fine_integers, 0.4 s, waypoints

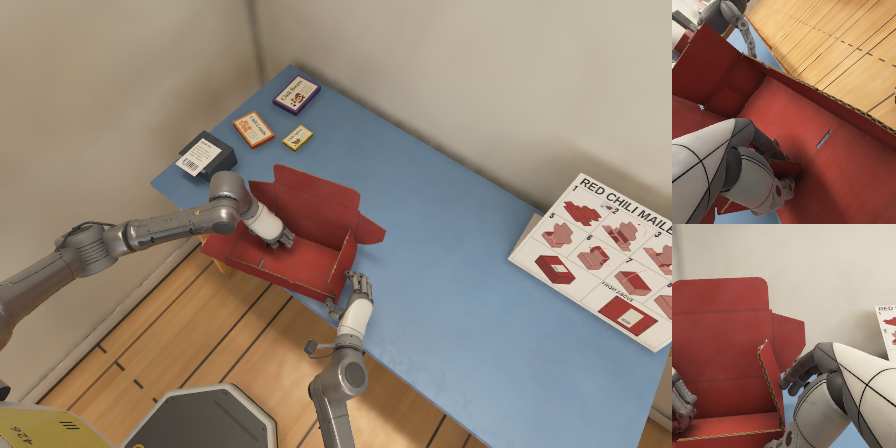R 629 -100 892, 36 66 -65, 91 -10 40, 63, tips 12 9 134, 23 89 135, 6 89 135, -11 85 131. L 642 157 825, 16 22 -96, -13 97 20, 14, tips 19 -52 130, 26 -68 136, 5 -97 134, -11 -102 131. Base. Camera 367 -247 1828, 38 25 -89, 61 -80 3
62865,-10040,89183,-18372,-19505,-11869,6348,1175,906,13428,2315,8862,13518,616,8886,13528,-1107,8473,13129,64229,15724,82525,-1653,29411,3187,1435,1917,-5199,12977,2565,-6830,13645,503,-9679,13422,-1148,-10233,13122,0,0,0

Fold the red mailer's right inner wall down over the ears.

63011,-9719,89162,-18184,-19789,-11878,6105,1167,1156,13427,2449,8808,13523,620,8945,13524,-1112,8473,13126,63984,15897,81298,-1475,29522,3562,47,2304,-6834,12102,2486,-5803,13387,645,-10235,13533,-1149,-10211,13120,2,4,3
